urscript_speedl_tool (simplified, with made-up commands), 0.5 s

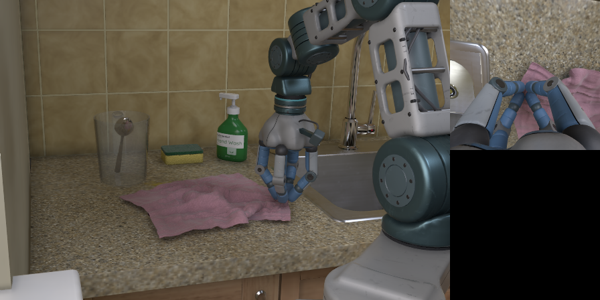R 126 400 1093, 0 100 1, -94 0 35, 8, tips 0 -14 158, 14 0 157, 0 14 158, -14 0 158. Camera 1355, 1 28 96, 100 -3 0

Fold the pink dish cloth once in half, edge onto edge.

speedl(in_tool([0.061, -0.013, 0.040, 0.01, 0.00, 0.46]), a=5)
rq_move(241)
set_thumb([0.000, 0.000, 0.000])
set_index([0.000, 0.000, 0.000])
set_middle([0.000, 0.000, 0.000])
set_ring([0.000, 0.000, 0.000])
